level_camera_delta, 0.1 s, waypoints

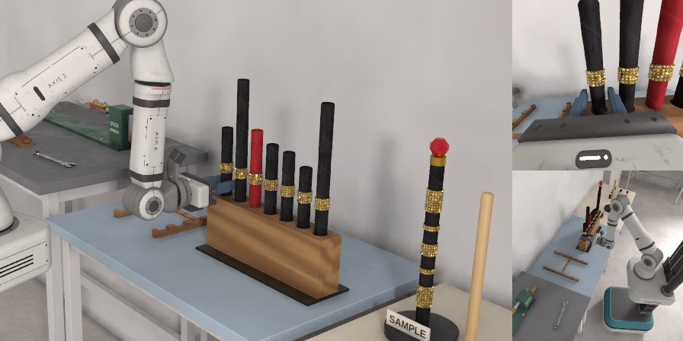R -48 561 1748, 75 1 66, 66 0 -75, 37. Camera 720, 1 29 96, 100 -3 0

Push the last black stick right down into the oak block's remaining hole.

R484497486499500499501
